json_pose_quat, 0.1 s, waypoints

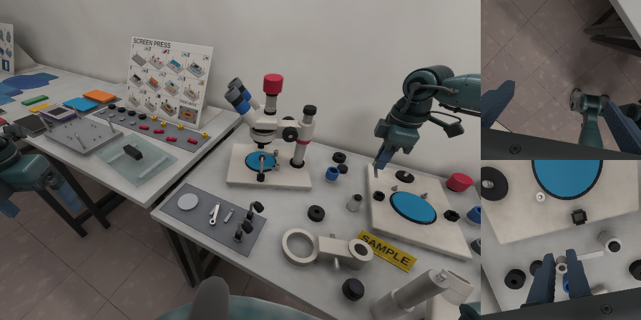R 473 -426 875, 0 0 -100, -86 51 1, 15. L 408 362 887, 0 0 -100, 0 -100 0, 110. Base. Camera 113 -10 1233, 75 -9 -65, -12 -99 0
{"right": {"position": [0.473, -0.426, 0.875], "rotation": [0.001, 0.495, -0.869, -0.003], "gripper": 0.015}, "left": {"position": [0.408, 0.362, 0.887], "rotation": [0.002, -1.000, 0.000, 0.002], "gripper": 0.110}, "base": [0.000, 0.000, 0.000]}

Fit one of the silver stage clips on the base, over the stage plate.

{"right": {"position": [0.449, -0.497, 0.836], "rotation": [0.002, 0.490, -0.872, 0.000], "gripper": 0.000}, "left": {"position": [0.408, 0.361, 0.888], "rotation": [-0.001, -1.000, 0.000, 0.000]}}
